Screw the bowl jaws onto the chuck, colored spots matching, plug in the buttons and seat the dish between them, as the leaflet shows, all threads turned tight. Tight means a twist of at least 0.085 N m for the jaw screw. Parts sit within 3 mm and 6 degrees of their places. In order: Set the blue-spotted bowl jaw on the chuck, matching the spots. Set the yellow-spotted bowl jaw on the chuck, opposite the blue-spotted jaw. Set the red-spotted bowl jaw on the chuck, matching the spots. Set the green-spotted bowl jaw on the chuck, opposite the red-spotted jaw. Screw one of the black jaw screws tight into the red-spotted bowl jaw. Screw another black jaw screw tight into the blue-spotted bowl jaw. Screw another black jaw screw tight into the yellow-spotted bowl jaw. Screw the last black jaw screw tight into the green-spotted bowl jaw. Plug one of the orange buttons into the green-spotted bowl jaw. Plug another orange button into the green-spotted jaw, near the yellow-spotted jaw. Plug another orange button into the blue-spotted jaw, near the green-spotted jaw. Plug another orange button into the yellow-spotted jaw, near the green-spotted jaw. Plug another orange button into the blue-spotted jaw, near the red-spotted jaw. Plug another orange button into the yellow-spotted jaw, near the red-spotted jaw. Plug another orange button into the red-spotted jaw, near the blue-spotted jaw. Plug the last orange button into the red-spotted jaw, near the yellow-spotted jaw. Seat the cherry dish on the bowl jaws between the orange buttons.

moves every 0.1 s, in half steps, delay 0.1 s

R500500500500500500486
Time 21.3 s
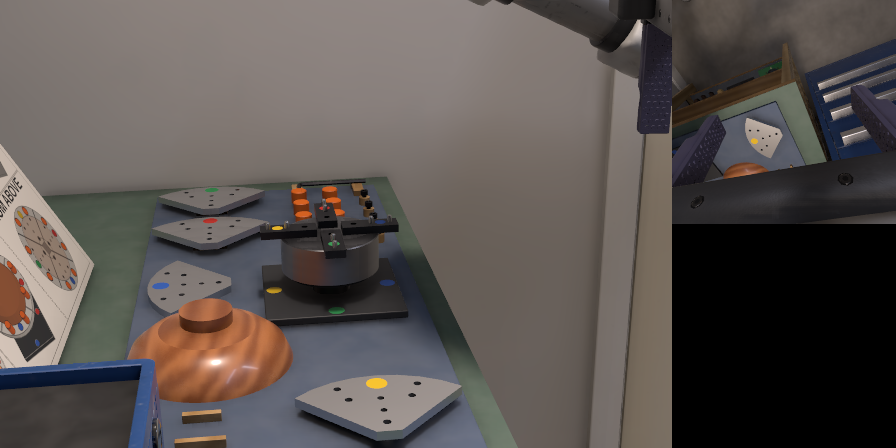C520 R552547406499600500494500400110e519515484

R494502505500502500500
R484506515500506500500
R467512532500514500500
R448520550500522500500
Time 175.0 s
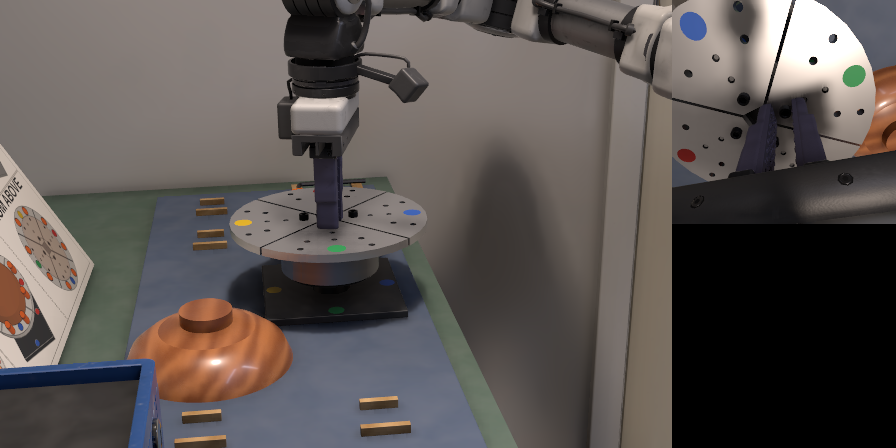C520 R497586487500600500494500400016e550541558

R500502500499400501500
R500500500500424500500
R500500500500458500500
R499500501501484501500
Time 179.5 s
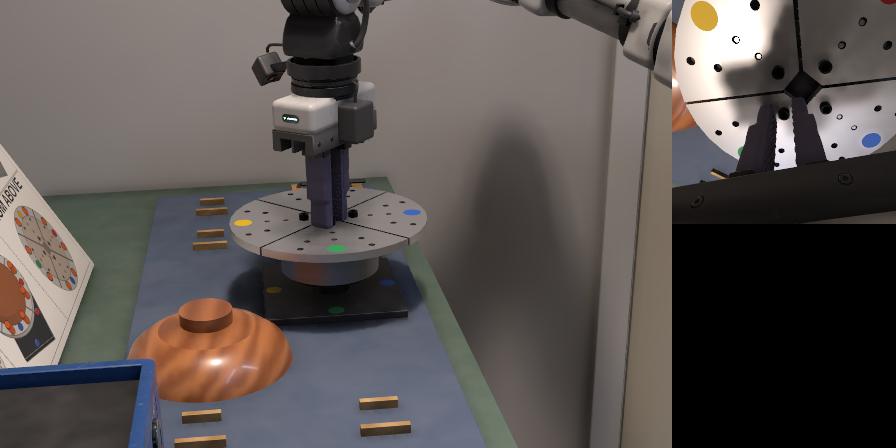C520 R497586487500600500546500589016e552532558

R500500500500378500500
R501502499500378500500
R500502500500378500500
R500500500500378500500
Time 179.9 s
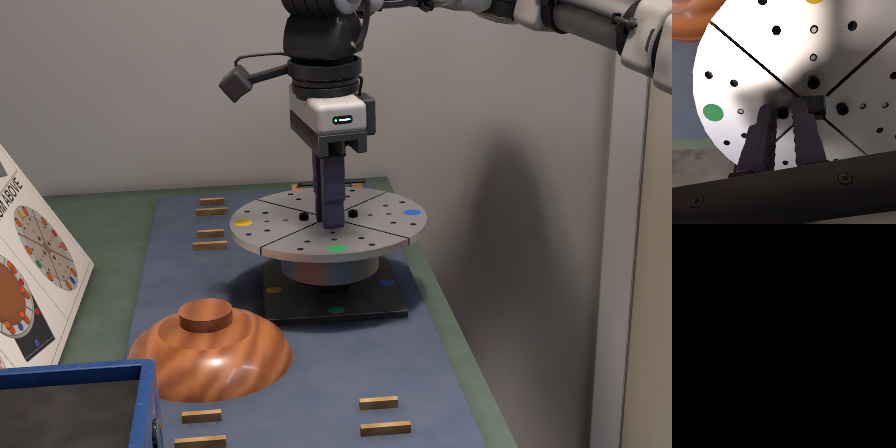C520 R497586487500600501463500593016e550538558

R500498500499378501500
R500498500499378501500e504494502
R500500500500378500500
R500498500501378501500
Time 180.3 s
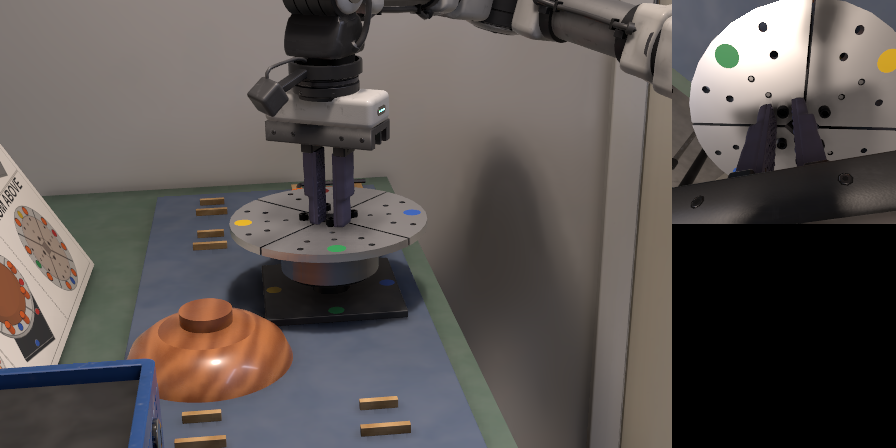C520 R497586487500600500405500532016e550541558

R500500500500378500500e500502500
R499500501500378500500e504490502
R500500500500378500500
R500500500500378500500
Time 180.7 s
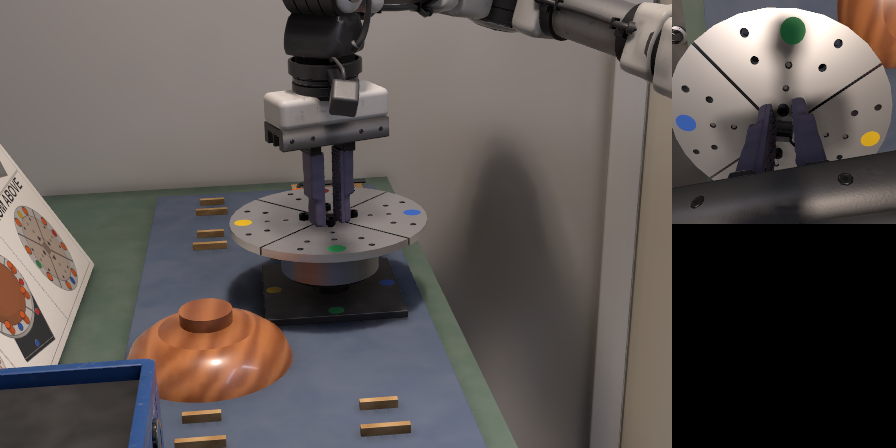C520 R497586487500600500414500448016e550540558

R500500500500378500500e501496501
R500500500500378500500e504486502
R500500500500378500500
R500502500500378500500
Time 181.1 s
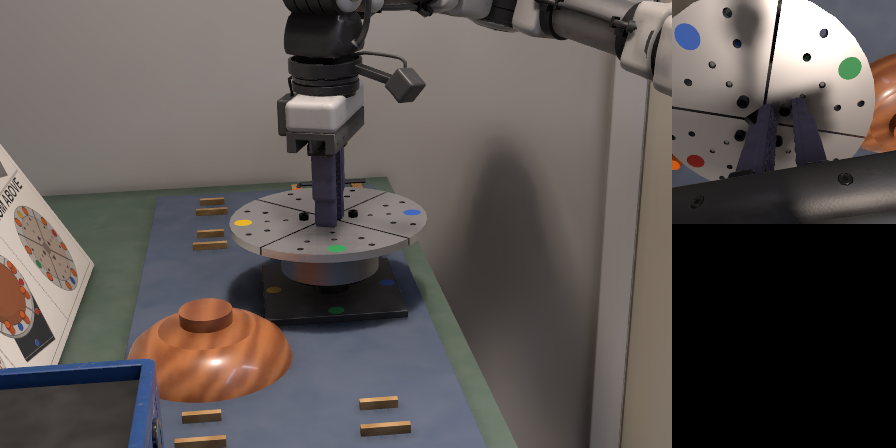C520 R498586487500600500484500401016e550540558

R500500500500382500485
R501500499500400500500
R501500499500424500500
R500500500500458500500
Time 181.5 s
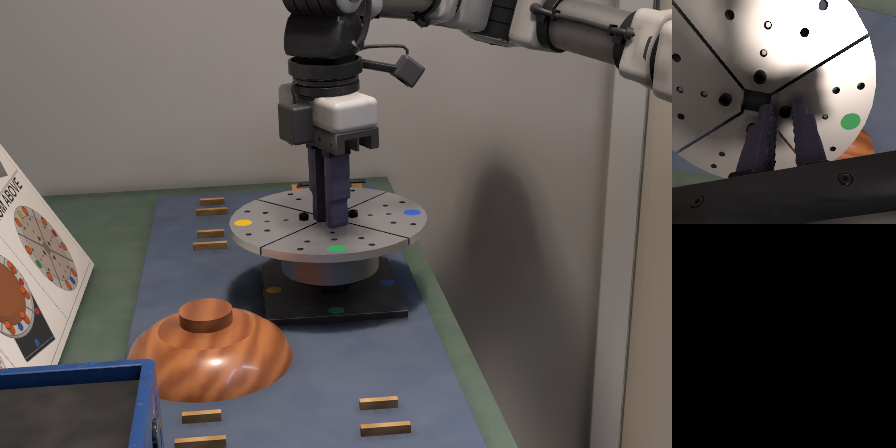C520 R498586487500600500556500417016e549545558

R500500500500484500500
hold
hold
hold
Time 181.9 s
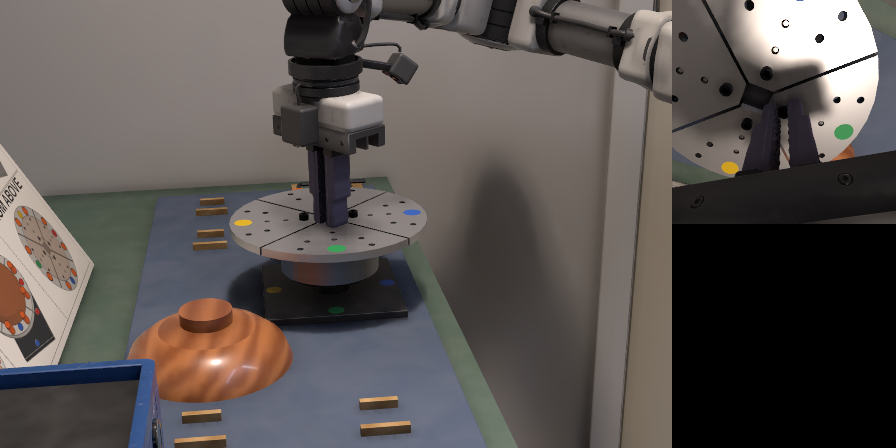C520 R498586487500600500566500425009e549546558

hold
R499500501500526500500
R499500501500556500500
R499500501500588500500
R499500501500610500500
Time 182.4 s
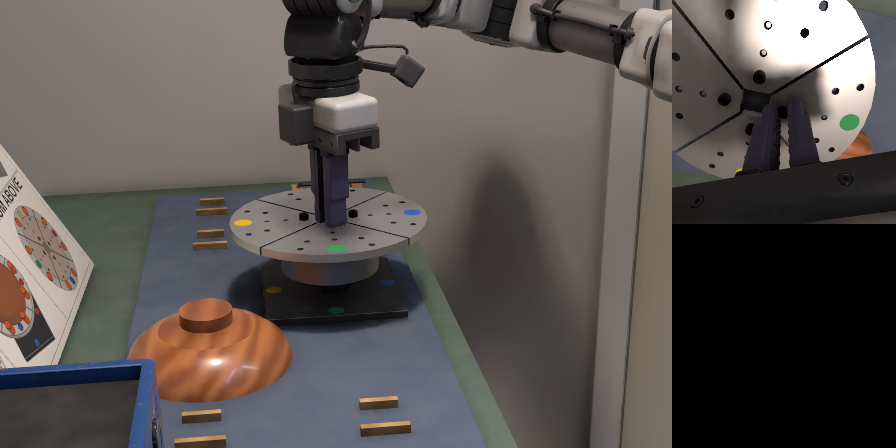C520 R498586487500600500546500411009e549545558

R499500501500620500500
R499498501500622500500
R499498501500624500500
R499498501500624500500
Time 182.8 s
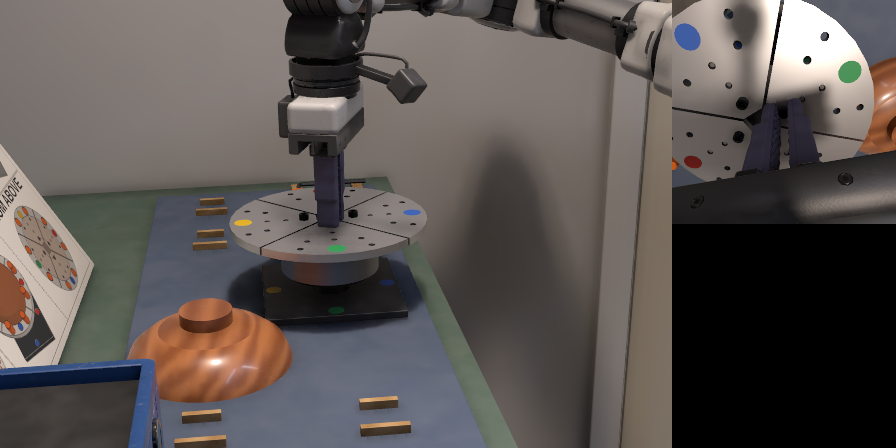C520 R498586487500600500465500406009e550540558

R497498503500624500500
R497498503501624499500
R497498503501624499500
R497498503501622501500
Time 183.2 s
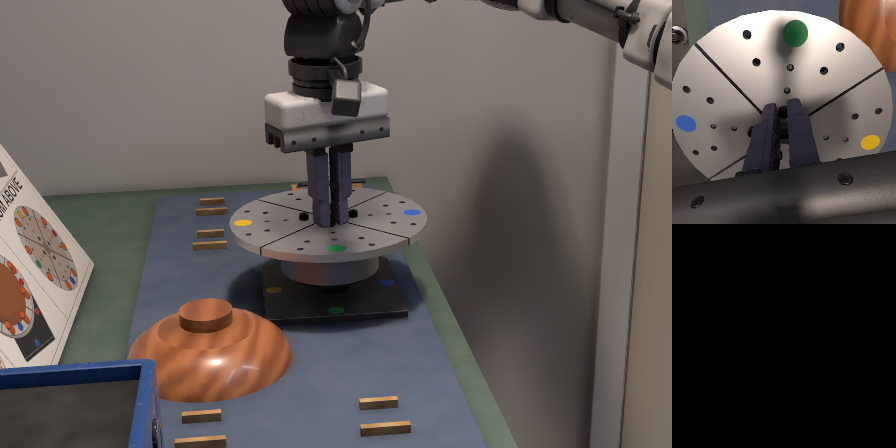C520 R498586486501600500406500466009e552534558

R498498504501622501500
R498498504501624501500
R498498504500624500500
R498498504501624499500e503482494
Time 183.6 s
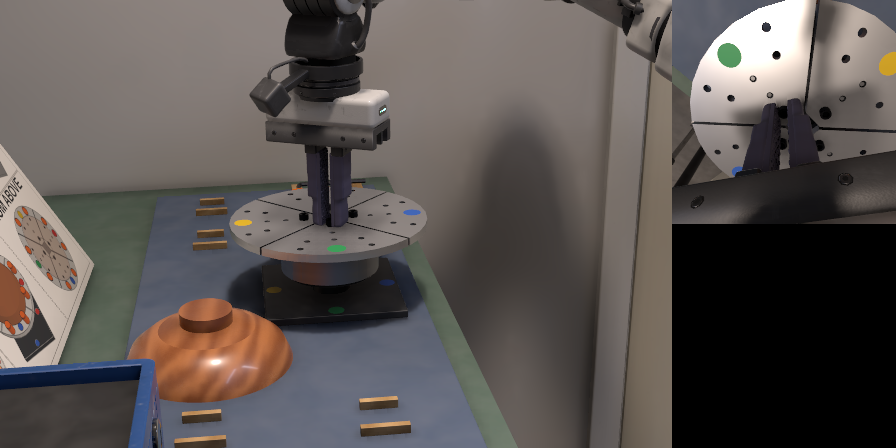C520 R498586486500600500413500549009e554526557

R497498503501624499500e499498499
R497498503501624499500e499496499
R497498503501622501500e500500500
R498496504501622501500
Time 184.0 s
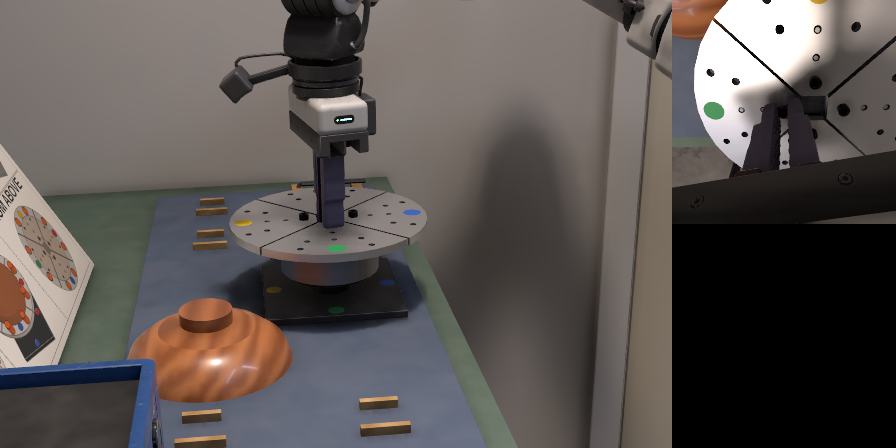C520 R498586486501600500481500598009e554524556

R498496504500624500500e500502500
R498496504501624499500e500498500
R499496501501624499500e497502500
R499496501501624499500e499504501
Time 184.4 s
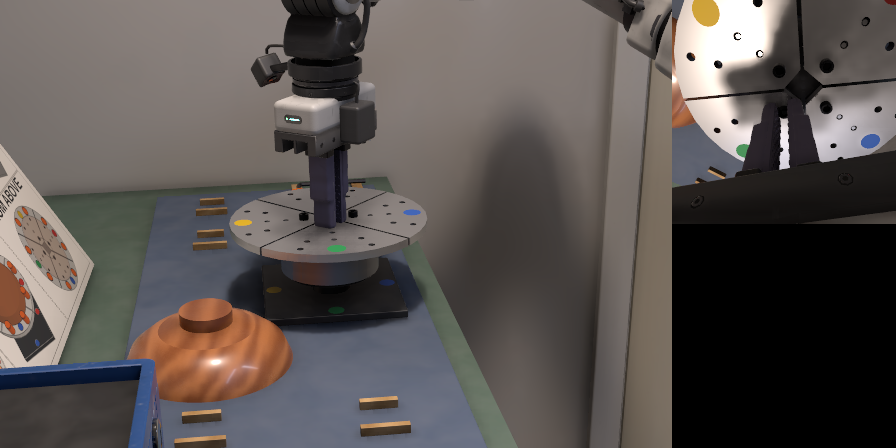C520 R498586487501600500562500578009e554524557

R497496503500624500500
R497496503501620501500
R497496503501602501500e509468492
R497496503501572499510e497510503
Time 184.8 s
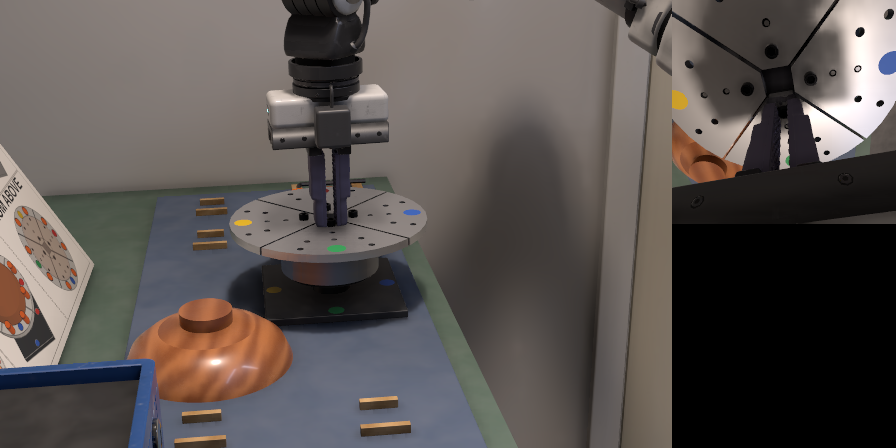C520 R498586487500600500600500506009e555521556

R499496501500518500506
R499496501501464501500
R499496501501418501500e493530507
R500500500500392500500
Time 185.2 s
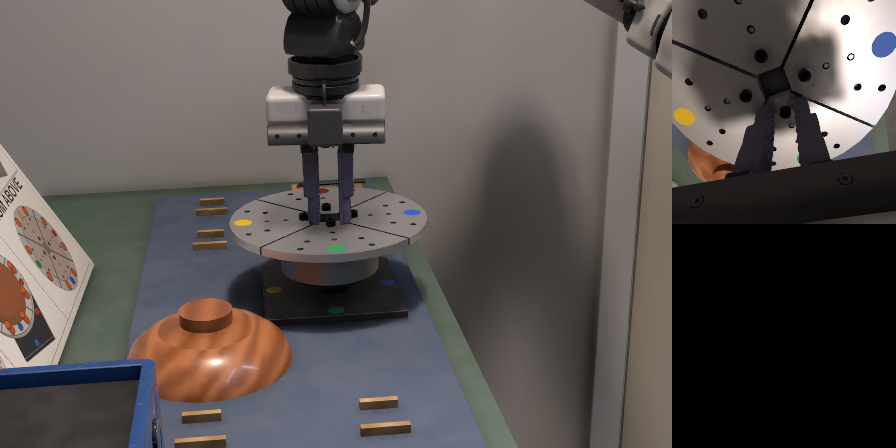C520 R498586487500600500600500504019e554524557

R500502500500380500500
R500500500500378500500
R501500499500378500500
R500502500500378500500
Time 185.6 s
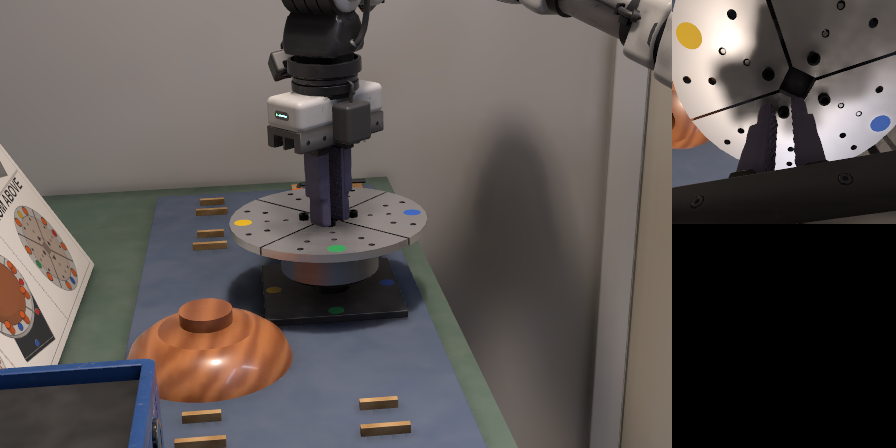C520 R497586487501600500564500577015e552531558

R500502500499378501500
R500500500499378501500
R500500500501378501500
R500500500501378501500e492530500
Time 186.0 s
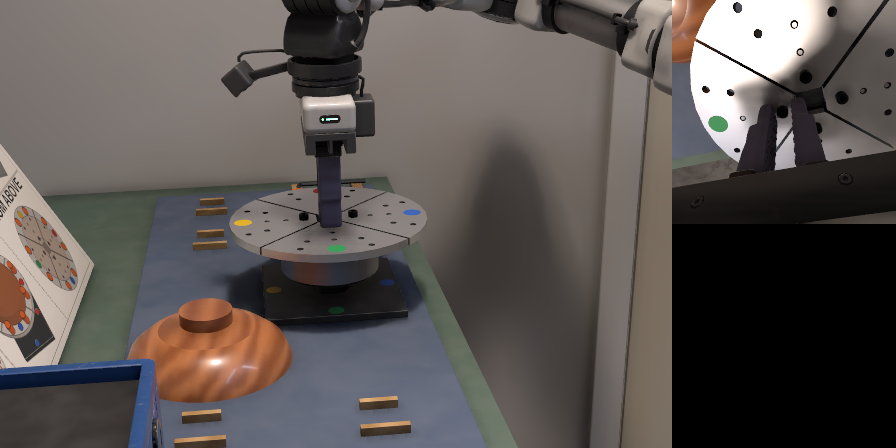C520 R497586487500600500483500598015e551538558

R500500500500378500500e494518500
R500500500500378500500e501498501
R500500500500378500500
R500500500500378500500
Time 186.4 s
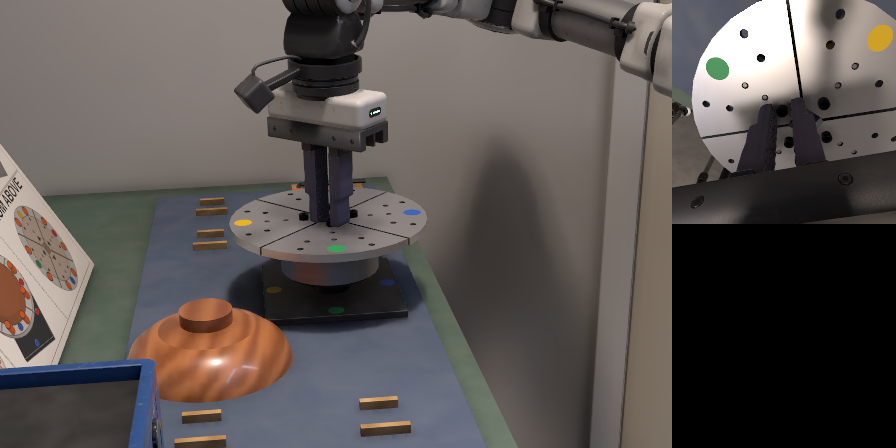C520 R497586487500600500414500551015e550541558

R500500500500378500500e501498501
R500500500499378501500e506484500
R500500500500378500500
R500500500500378500500
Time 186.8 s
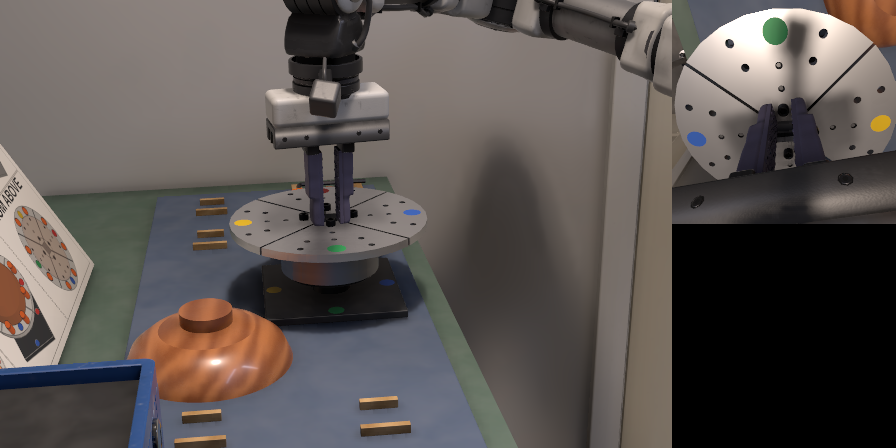C520 R498586487500600500405500467015e550540558

R500500500500378500500e501496501
R500500500500378500500e504486502
R500500500500380500500
R500502500500378500500e497514500
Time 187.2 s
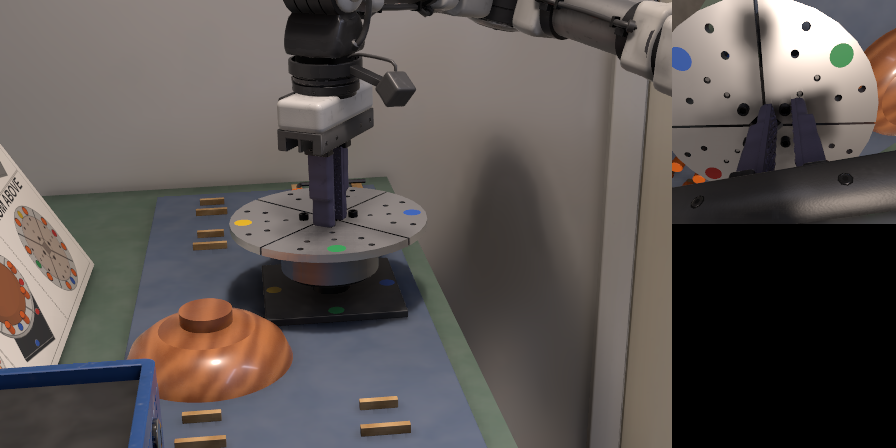C520 R498586487500600500463500407015e550540558

R500500500499378501500e503492500
R500498500499382501485
R500498500500400500500
R500502500500424500500
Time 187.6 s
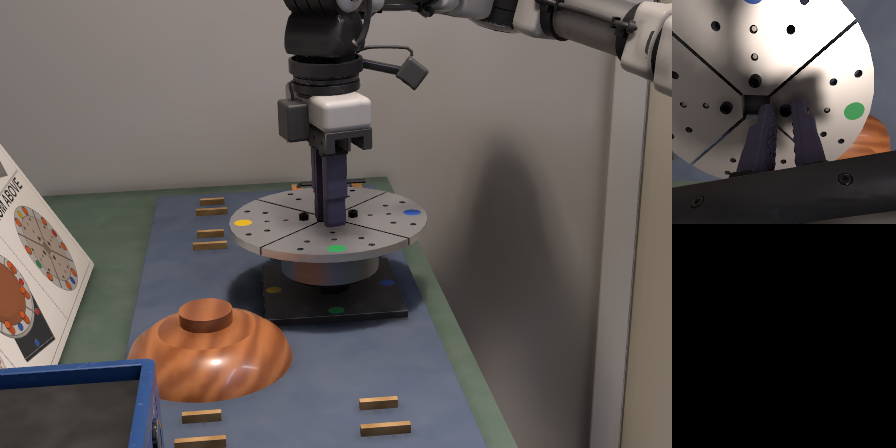C520 R498586487500600499545500411015e550540559

R500500500500458500500
R499500501501484501500
hold
hold
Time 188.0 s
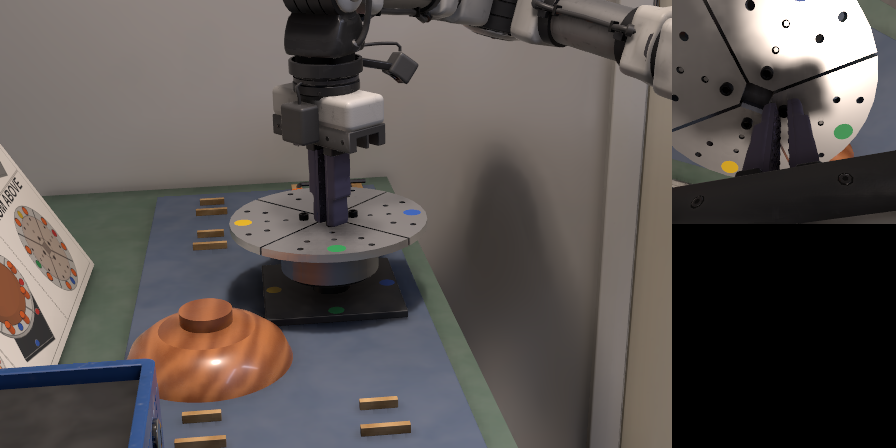C520 R498586487500600500567500426009e549543558

hold
hold
R499500501500528500500
R499500501500558500500
R499500501500588500500
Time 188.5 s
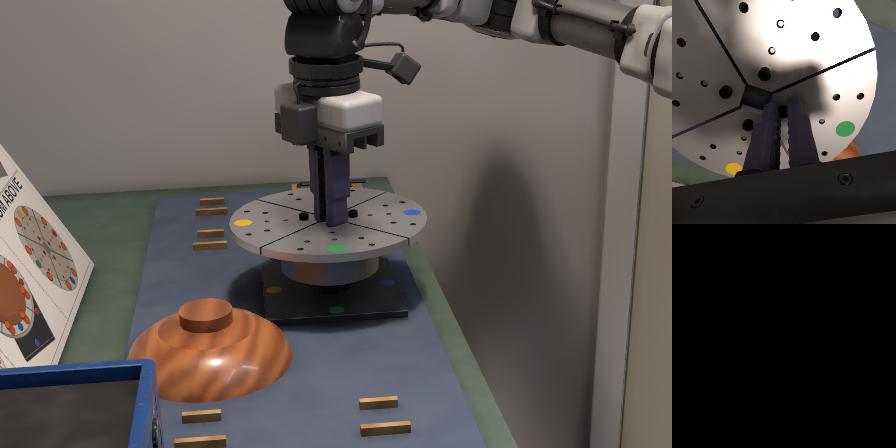C520 R498586487500600500558500418009e549542558

R499500501500610500500
R499500501500622500500
R499500501500624500500
R497500503500624500500
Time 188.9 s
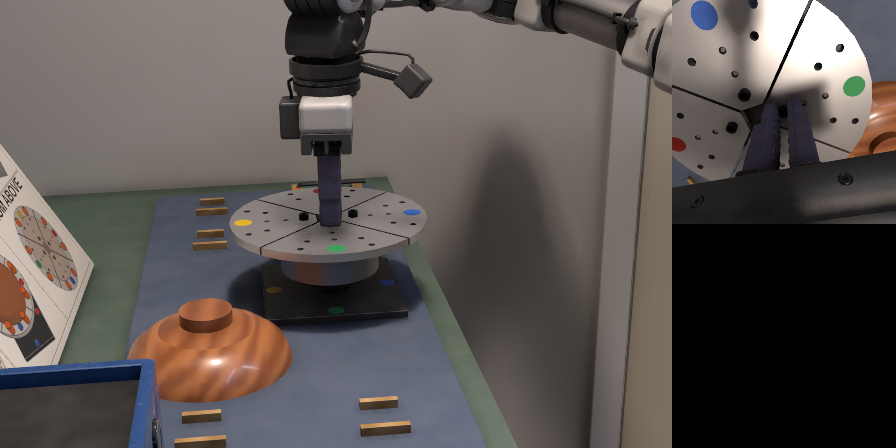C520 R498586487500600500486500401009e550538558

R497500503500624500500
R497500503500624500500
R497500503500626500500
R498500504500626500500
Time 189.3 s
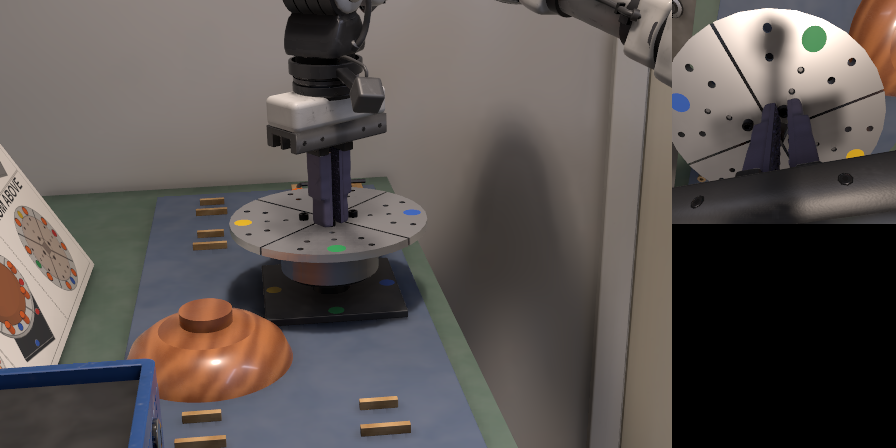C520 R498586486500600500416500446009e552532558

R498500504501624501500
R498500504503624500500e507468493
R498500504501624499500e502488496
R498500504500626500500
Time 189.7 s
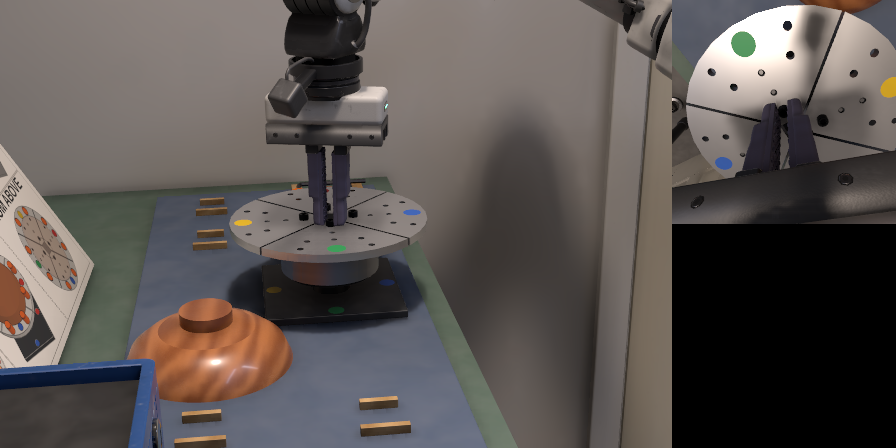C520 R498586486500600500404500529009e554525557

R498500504500626500500e501498499
R498500504501624499500e499498499
R498498504501624499500e497506500
R498498504501624499500e499500499
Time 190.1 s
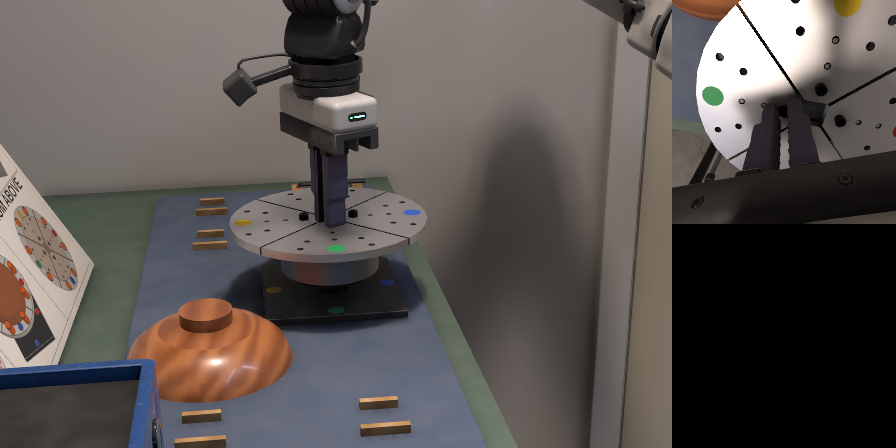C520 R498586486500600500459500591009e554524557

R498498504501624499500e503490497
R500498503501624499500e500498500
R500498503501626501500e501494499
R500498503501626501500e500500500
